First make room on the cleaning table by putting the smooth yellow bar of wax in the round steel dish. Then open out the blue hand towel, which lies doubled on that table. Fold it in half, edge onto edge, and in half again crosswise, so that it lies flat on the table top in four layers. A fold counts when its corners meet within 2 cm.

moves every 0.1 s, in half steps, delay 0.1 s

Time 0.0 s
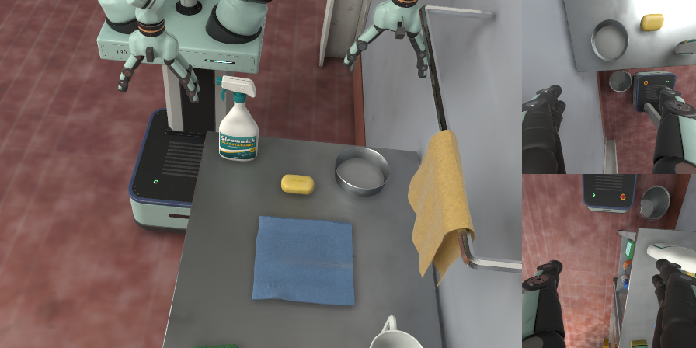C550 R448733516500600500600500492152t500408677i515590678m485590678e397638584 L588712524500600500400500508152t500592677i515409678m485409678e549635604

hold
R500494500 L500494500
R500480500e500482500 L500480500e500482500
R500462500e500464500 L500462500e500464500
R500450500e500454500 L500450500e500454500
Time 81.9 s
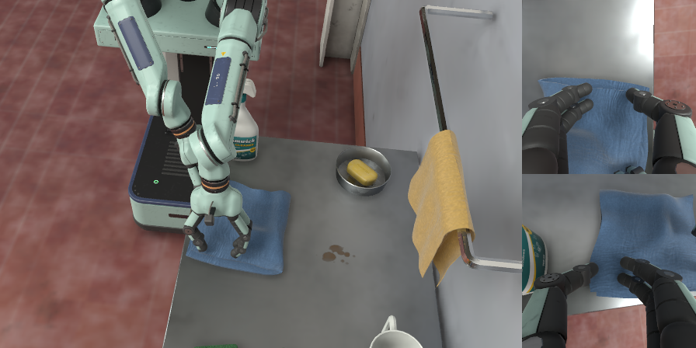C550 R488778479548586481477491403041t500467677i515531678m485529678e417663552 L491771430505597477401507511065t500545677i515459678m485456678e500683532

R500476500t500488500i500512500m500514500 L533476519506538496500t500504500i500493500
R499476497t500488500i500512500m500512500 L532488518506540496500
R499474497t500491500i500510500m500508501 L532490518506540496500
R497474497 L530490517506538496500
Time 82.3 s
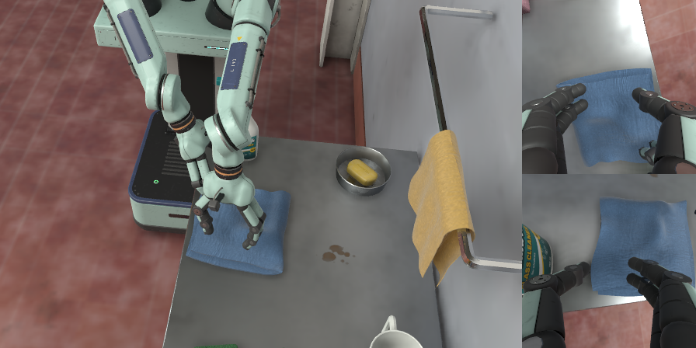C550 R488773479548586481477491403070t500453677i515545678m485546678e417660554 L497766433501598479408509538078t500551677i515451678m485451678e508678534

R494476493 L532492518506538496500
R491478490m500501500 L532490518504538495500
R487480486 L531492520506538496500
R483482484 L530490517506538496500
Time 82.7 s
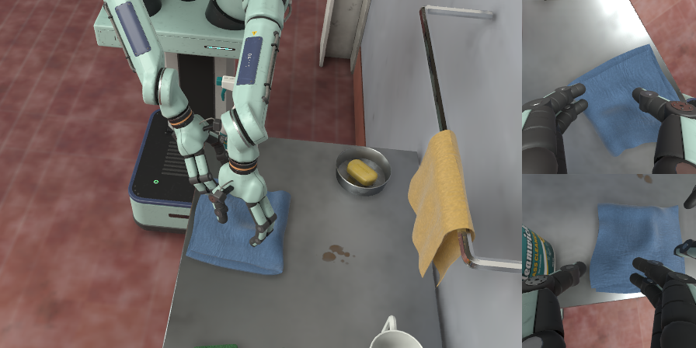C550 R487768477548586481477491403077t500450677i515549678m485549678e416659554 L503764437499598483422510562078t500551677i515451678m485451678e514674535

R484486482 L530492517506538496500
R482486481502500501500 L530492517505538498500
R482486481 L532492518505538498500
R482488481 L532492518504538495500
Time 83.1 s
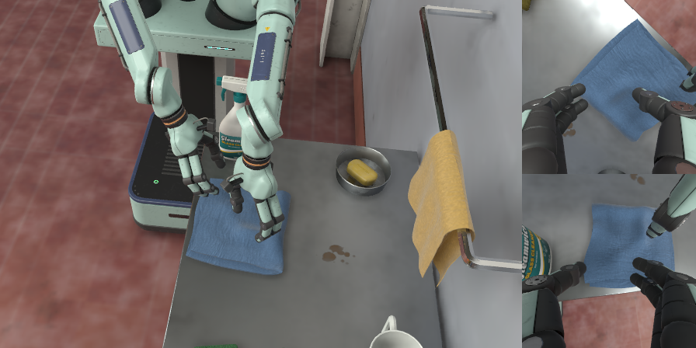C550 R484765474547586481477491403077t500450677i515549678m485549678e415659554 L509762440498599486440510579078t500551677i515451678m485451678e518673536

R483490480 L530492517504538495500
R481488479 L529490519506538496500
R483486480 L532492518506538496500
R482488481 L532492518506540496500
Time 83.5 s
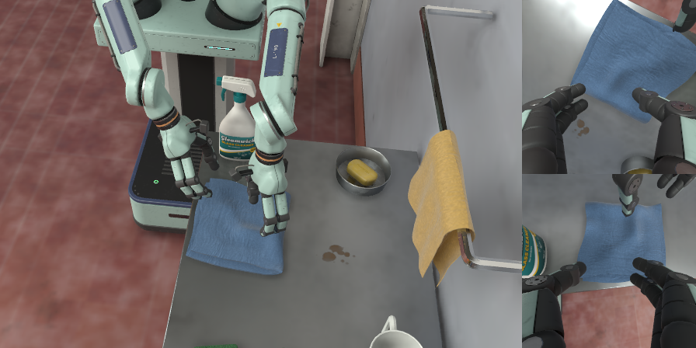C550 R479762469547586481477492403078t500450677i515549678m485549678e413660553 L516760445497600491468508594078t500551677i515451678m485451678e524671538

R482490481 L529490519506540496500
R482490481 L529490519504538495500
R485490485502500501500 L530492517504538495500
R488490488 L530492517506536496500
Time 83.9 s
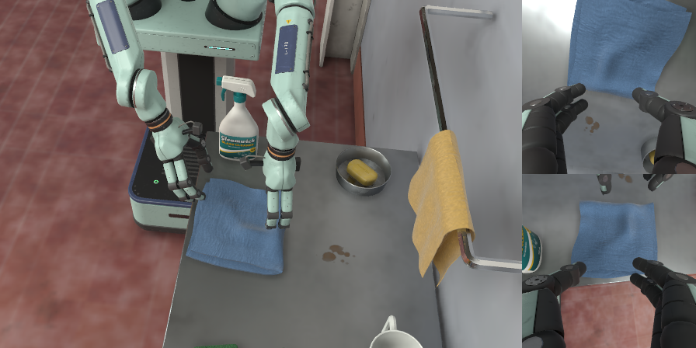C550 R476760466547586482477492403078t500450677i515549678m485549678e411662552 L522758449498600495496505600078t500551677i515451678m485451678e527670539

R491492490 L528492516506534496500
R494496493 L519494512503526497500
R497498497 L508496506
hold
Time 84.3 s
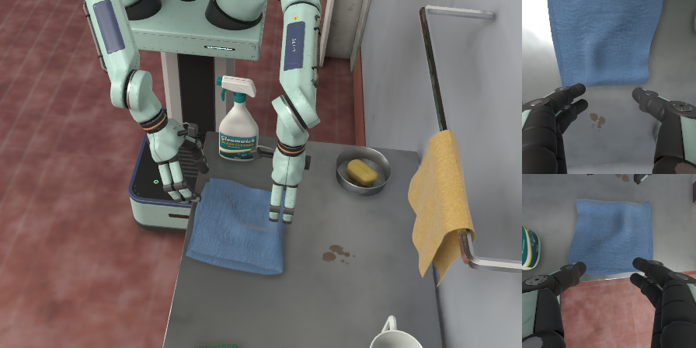C550 R474759464547587482477492403078t500450677i515549678m485549678e411662551 L527757451500600498517502598078t500551677i515451678m485451678e529669540

hold
hold
R522520490499500502500 L496526494500502500500
R544542480500502504500 L492554488503504499500
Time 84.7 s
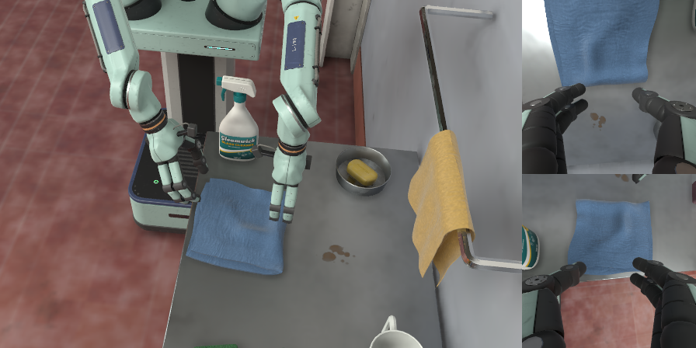C550 R475760463547587482477492403078t500450677i515549678m485549678e412664551 L527758451500600498518502598078t500551677i515451678m485451678e529670539

R560560471502502505500 L490578483
R559562469502504505500 L490580483502504501500
R542558479 L491566490
R526550490499502502500 L496550494
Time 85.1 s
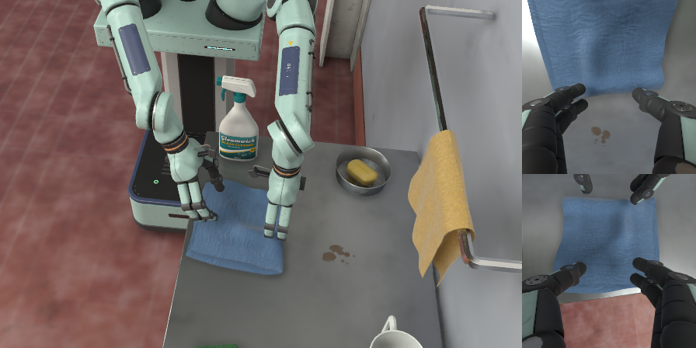C550 R487772458543589483476493403078t500450677i515549678m485549678e424681547 L525774448500600500521500598078t500551677i515451678m485451678e527682534

R509542493 L499538497
R503536497 L498532499
R498522499 L499520502
hold
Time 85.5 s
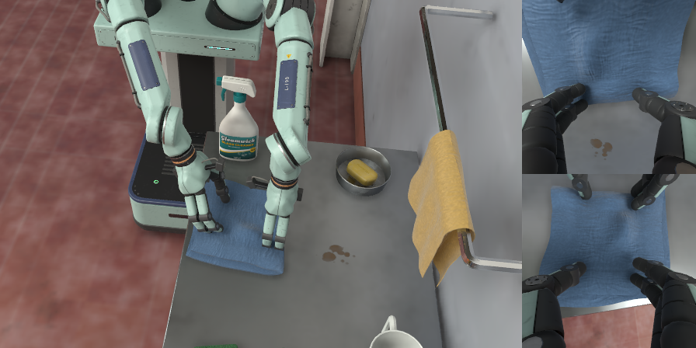C550 R488779457543589482476493403078t500449677i515549678m485549678e426686546 L525780448500600499521501598078t500551677i515451678m485451678e527686534

hold
L500504500501500498500
L500504500
hold
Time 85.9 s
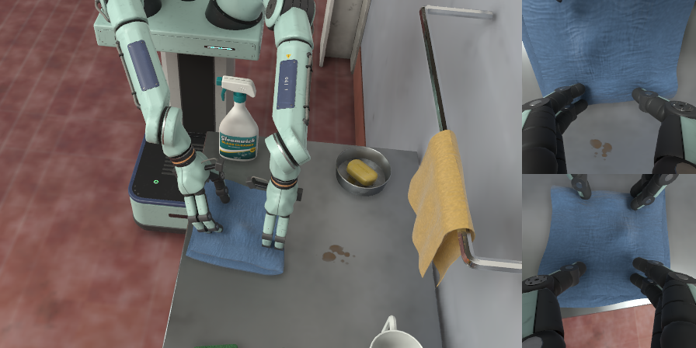C550 R488779457543589482475492403078t500449677i515549678m485549678e426686546 L525780448500600499521501598078t500551677i515451678m485450678e526686533

hold
Lt500499500
R497504501t500499499
R493504501
R488506502
R487506501m500501499
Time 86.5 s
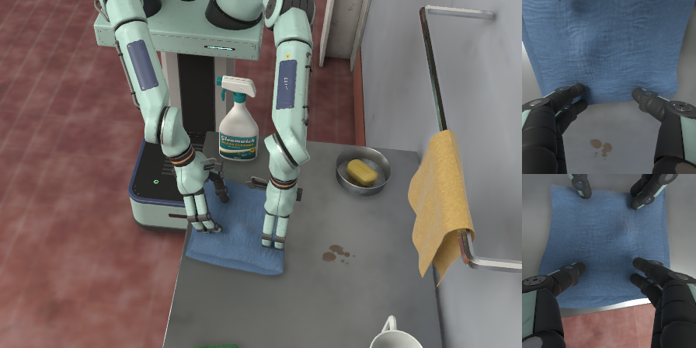C550 R487779457543589482475492403078t500449676i515549678m485549678e425685546 L525780448500600499521501598078t500551677i515451678m485450678e526686533

R484506502499498502500
R484506502t500500501
R486506503m500501500 Li500499501
Rt500501501
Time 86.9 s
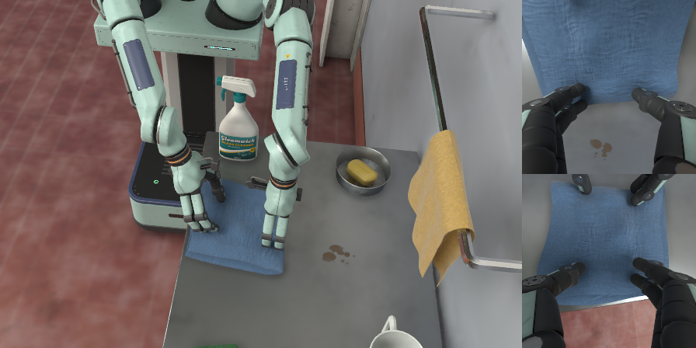C550 R485779457543589482476492403079t500449676i515549678m485550677e423684545 L525780448500600499520501598078t500551677i515451678m485450678e526686533

Rm500500501
hold
Li500499500
L500502500500500500500
Rm500499500 L496488500
R496508498 L486476503
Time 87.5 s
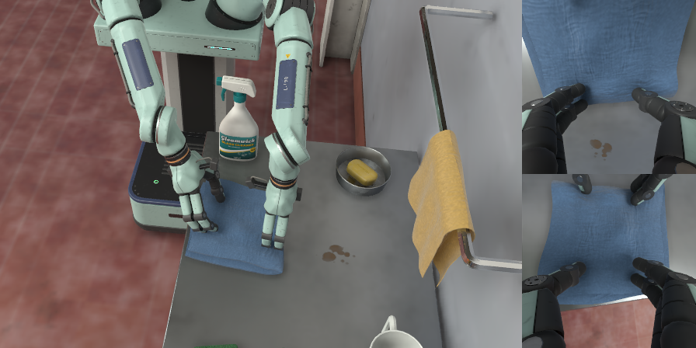C550 R485779457543589482476492403078t500449677i515549678m485550678e423684545 L524779448500600499520501598077t500551677i515450678m485450678e526685534

L470484504
L460502507t500501500
R498510499 L472522505i500500499
L488526502
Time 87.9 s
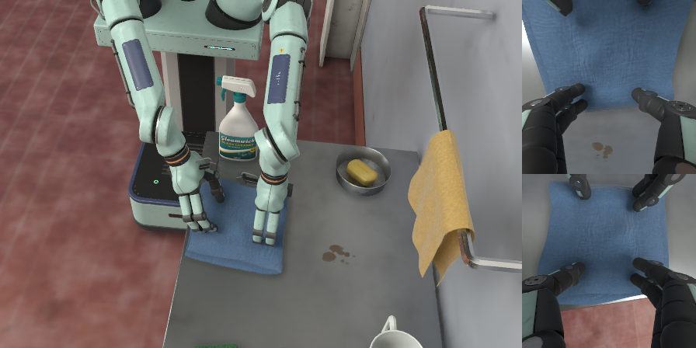C550 R484779457543589482476492403079t500448677i515549678m485549678e423684545 L518779449500600499521501598078t500551677i515450678m485450678e524683534

L500520500
hold
Rm500500501 Lt500499500i500500501
hold
Rt500502500
Rt500504500i500496500m500496500 Lt500496500i500504500m500504500
R500510500t500505500i500495500m500495500 L500510500500500500500t500495500i500505500m500505500
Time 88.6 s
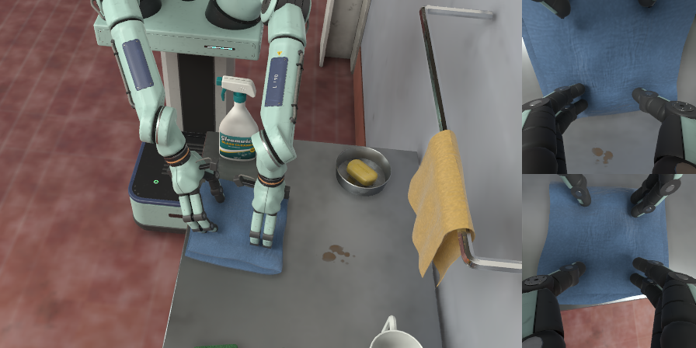C550 R484779457543589482476492403078t500449677i515549678m485549678e423684545 L518780449500600499520501598078t500551676i515451678m485451678e524683534

R500512500t500505500
Rt500505500i500495500m500495500 Lt500495500i500505500m500505500
R500512500t500505500i500495500m500495500 Lt500495500i500505500m500505500
Rt500505500i500495500 L503510499t500495500i500505500m500505500
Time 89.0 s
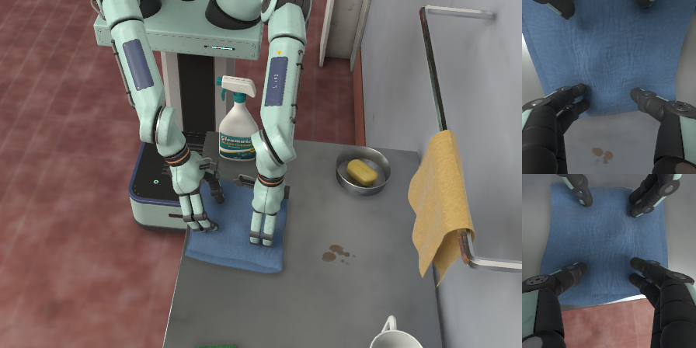C550 R485779457543589482476492403070t500453677i515543678m485546678e423685545 L518780449500600499520501598070t500547676i515455678m485455678e524683534

Rt500505500i500495500m500495500 Lt500495500i500505500m500505500
R502514501t500505500i500495500m500495500 Lt500495500i500505500m500505500
Rt500505500i500495500m500495500 Lt500495500m500505500
R499512502502500501500t500505500i500495500m500495500 Lt500495500i500505500m500505500
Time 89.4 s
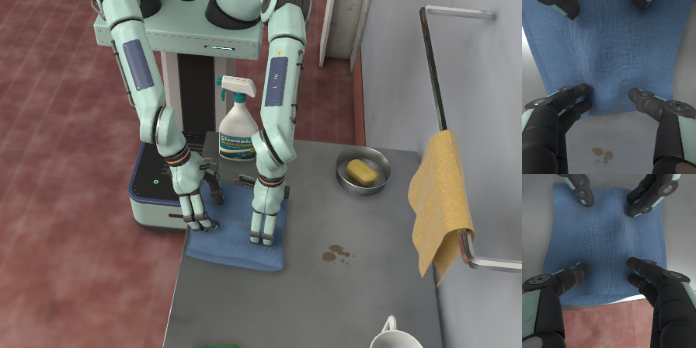C550 R485779457543589482476491403062t500456677i515537678m485545678e424685545 L518780449500600499520501598062t500544676i515458678m485459678e524683534

R499514502t500505500i500495500m500495500 Lt500495500m500505500
R500514500t500505500i500495500m500495500 Lt500495500i500505500m500505500
Rt500505500i500495500m500495500 Lt500495500m500505500
Rt500505500i500495500m500495500 L502510501t500495500i500504500m500505500
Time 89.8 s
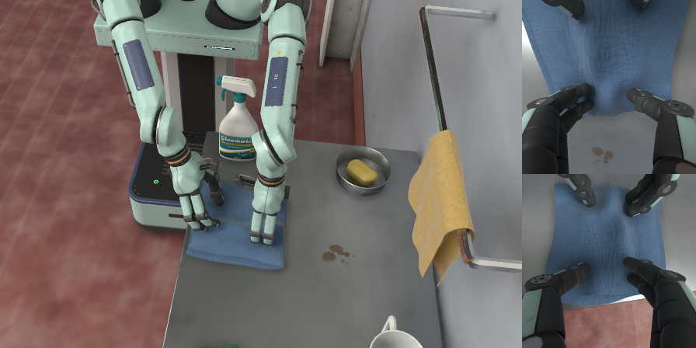C550 R485779457542589482476492403056t500460677i515532678m485543678e424685545 L518780449500600499520501598057t500541677i515461678m485463678e524683534

Rt500505500i500495500m500495500 Lt500501500i500505500m500505500
Rt500506500i500495500m500495500 Lt500501500m500505500
Rt500501500i500494500 Lm500505500
Ri500494500m500494500 Li500505500m500506500
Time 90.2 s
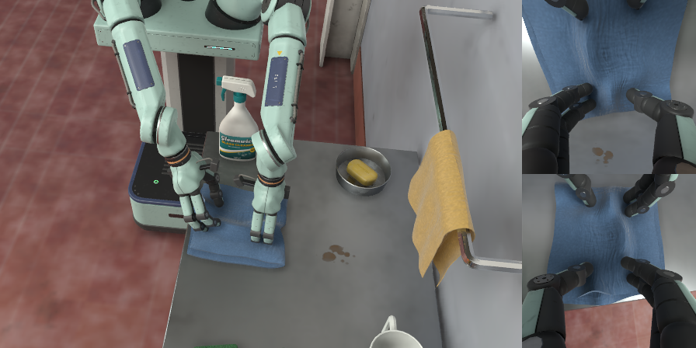C550 R485779457542589482476492403051t500462677i515528679m485543678e424685545 L518780449500600499520501598053t500541676i515464678m485467678e524683534

Ri500494500
Ri500493499 L502510501i500504500m500506500
Ri500493499m500494500 Li500504500m500506499
Ri500492499 Li500504500m500506499
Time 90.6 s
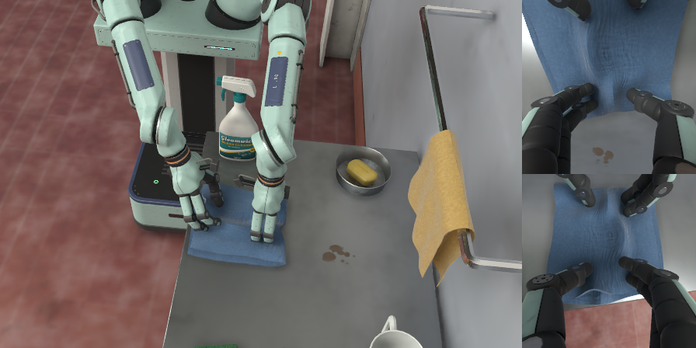C550 R485779456542589482476491403050t500461677i515525679m485541679e424685545 L518780449500600499520501598050t500542676i515466678m485470678e524683534

Rm500494500 Li500504500m500506499
Ri500494500 Li500504500m500505500
R500516504i500494500m500494500 Li500504500m500505500
Ri500493500 Li500504500
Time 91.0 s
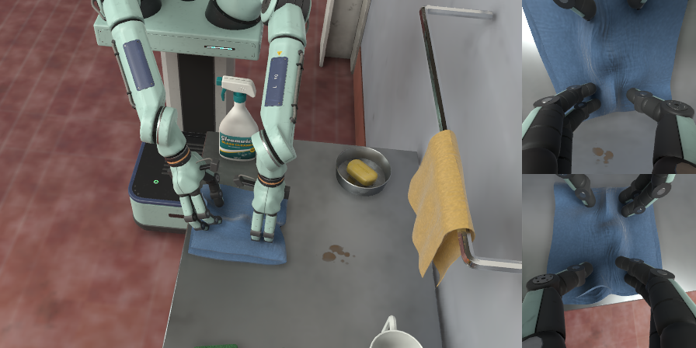C550 R485779456542589481476491403045t500461677i515519679m485538679e424685545 L518780449500600499520501598046t500541676i515470678m485475678e524683534

Ri500492499m500494500 L502512501i500504500m500505500
Ri500492499m500494500 Li500504500m500505500
Ri500492499m500494500 Li500504500m500505500
Ri500493499m500494500 Li500504500m500506500
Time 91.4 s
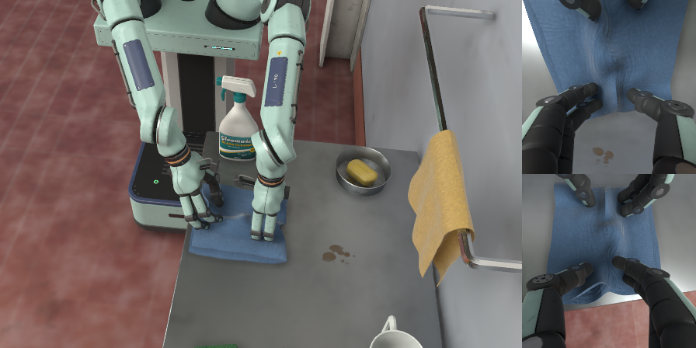C550 R485779456542589481476491403040t500461677i515513679m485535679e424685545 L518780449500600499521501598043t500542676i515474678m485479678e524683534

Ri500492499m500494500 L501510503i500504501
R498514504i500493499m500494500 Li500504500m500506499
Ri500497499m500499499 Li500504500m500506499
R501516503t500505499i500497498m500496499 L502512501i500505500m500506500
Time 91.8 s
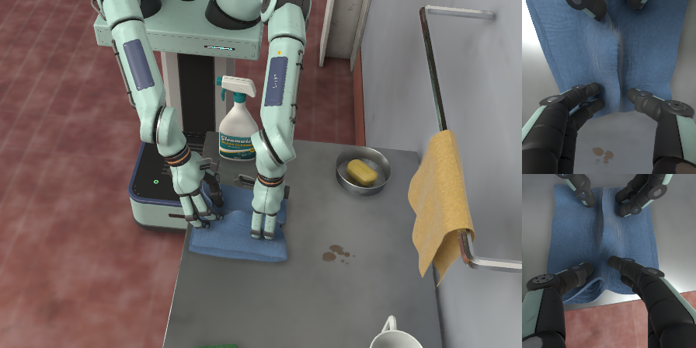C550 R485779457542589481476491403036t500461677i515506679m485532678e424685545 L518780449500600499521501598039t500542676i515478678m485483678e524683534

Rt500509498i500495497m500494498
Rt500511498i500493497m500492499 L504510502i500504500m500505500
Li500504500m500506499
Rt500506499m500493499 Li500504500m500506499
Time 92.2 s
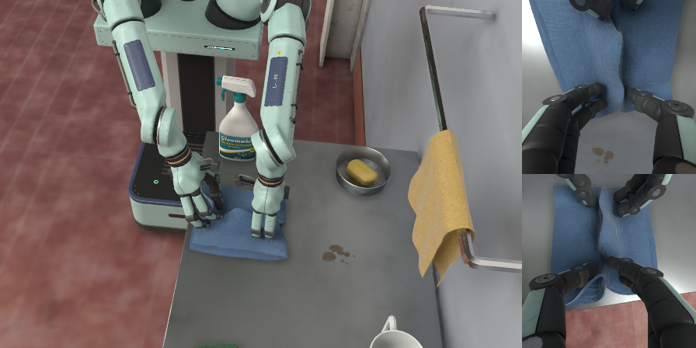C550 R485780456542589482476491403023t500469675i515501676m485528677e424685545 L518780449500600499521501598034t500542676i515482678m485487678e524683534

R498514504t500505499i500496499m500493499 Li500504500m500506500
L502512501i500504500m500505500
Rm500493500 Li500504500m500506500
Rt500504500i500498500 Li500504500m500501499
R499516502i500498500 L504510502i500504500
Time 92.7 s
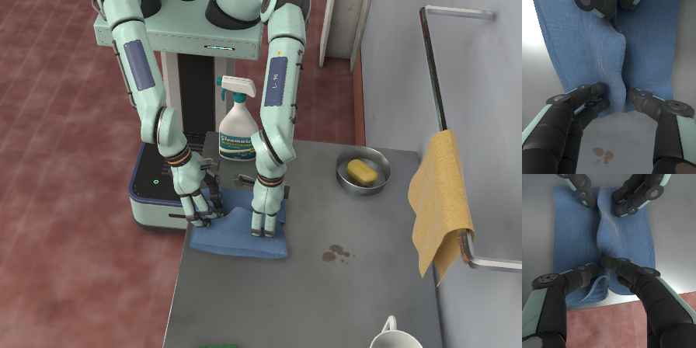C550 R485779457542589481476491403017t500472675i515498675m485525677e424685545 L517780449500600499521501598030t500542677i515487678m485492679e524683534

Rt500504499m500494499 Li500505500
R498516504t500505499m500493499 Li500505500
Li500505500
L504512502i500506500
Lt500499500i500502499
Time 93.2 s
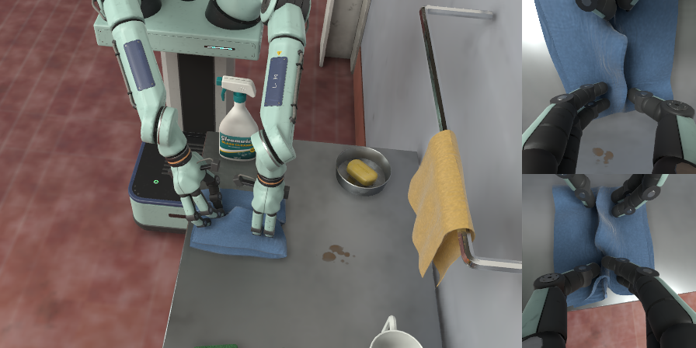C550 R485779456542589481476491403015t500474675i515497676m485524677e424685545 L517780449500600499521501598029t500542677i515490679m485491678e524683534

Lt500495499i500504498m500503499
L504510502t500491499i500506497m500506498
Lt500490498i500507497m500507497
L504510500m500505498
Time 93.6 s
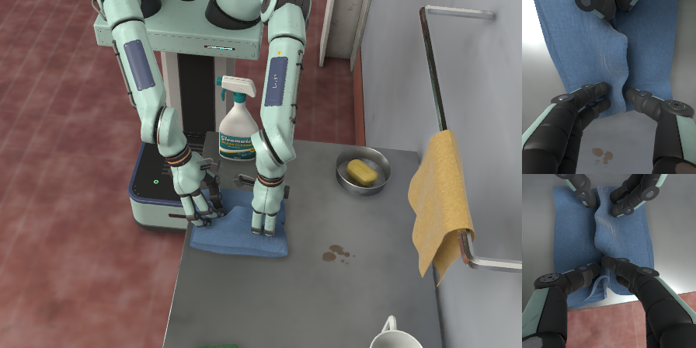C550 R485779456542589481476491403014t500474675i515497676m485524677e424685545 L517780449500600499520501598023t500539676i515493677m485494677e524683534

Lt500492499i500506498m500505499
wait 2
Lt500493499i500505498m500505498
hold
Rt500505499m500493499 Lt500492499i500506499m500506498
R498514504i500498499 Li500506498
R497512503 L503506499t500492498
Rm500493499 Lt500491499i500506498m500506498
R497512503 L504506500t500491498
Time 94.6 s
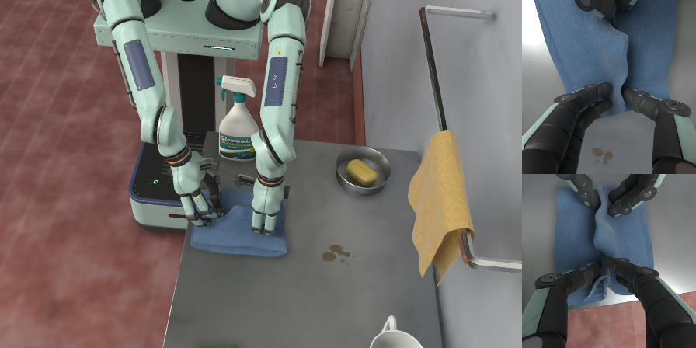C550 R485779456542589481476491403013t500475675i515497676m485523677e424685545 L517780449500600499520501598017t500535676i515496677m485496677e524683534

R496512505t500505498m500493498 Lm500506498
R496510505 L504504500i500506498m500507498
Rm500493498 Lt500492499i500506498
hold
Lt500493499i500506498m500507497
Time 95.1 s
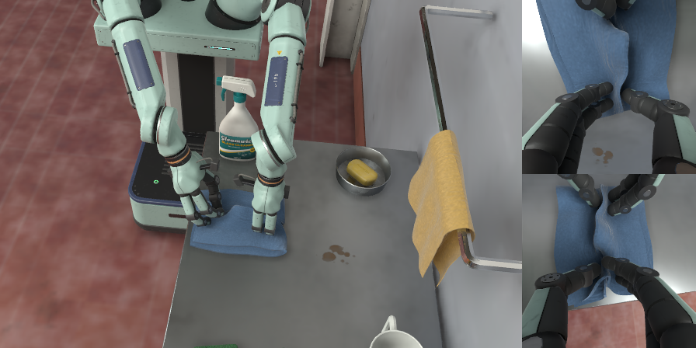C550 R485779457543589482476491403012t500475675i515497675m485522677e424685545 L518780449500600499520501598011t500532676i515499677m485498677e524683534

Lt500492498
Li500506498m500508497
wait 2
Li500506497
L503504499
R497508503
hold
R497506503 L504502500
hold
R498504504 L504500500
R499502502 L504500502
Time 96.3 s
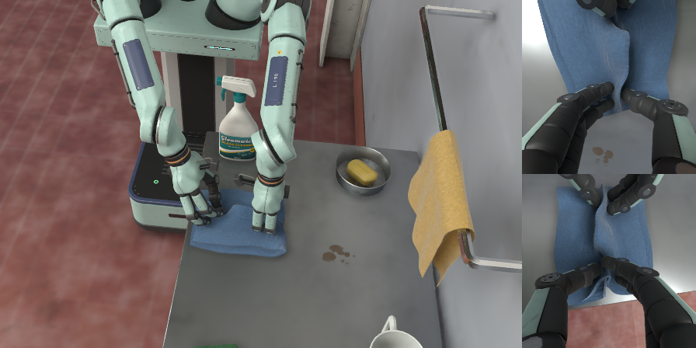C550 R485779457542589482476492403011t500475675i515497675m485521677e424684545 L518779449500600499520501598010t500532676i515500677m485499677e524683534

R499500502 L502496501
R499496502 L503492499
R499488502 L503486499i500505498
R499480502 L502478501
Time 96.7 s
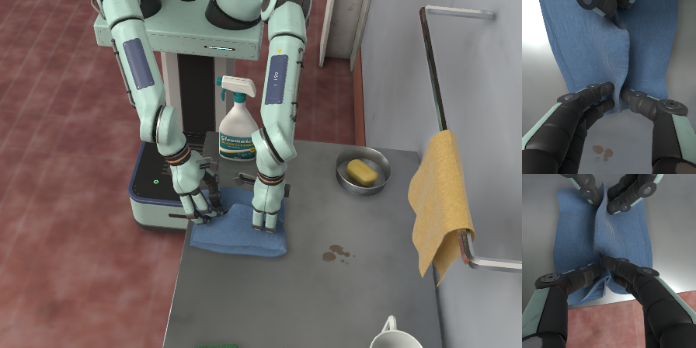C550 R485778457542589482476492403009t500476675i515497675m485517676e424684546 L518778449500600499520501598009t500531675i515500677m485500677e524682534

R499470502t500504499m500498500 L500470500t500493499
R500464500 L500464500
R500466500t500504499 L500466500
R500474500t500504499m500499500 L500474500
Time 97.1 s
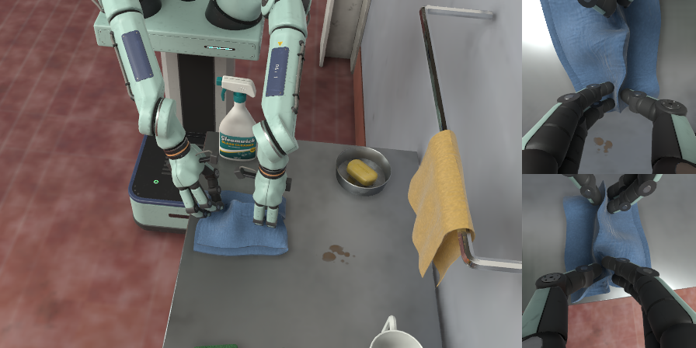C550 R485772457542589482476492403008t500477675i515497676m485516676e423681546 L518772449500600499520501598008t500531676i515500677m485500677e524679535

R498484499 L499486502t500493498
Rt500504499
hold
Rt500504499m500499500
hold
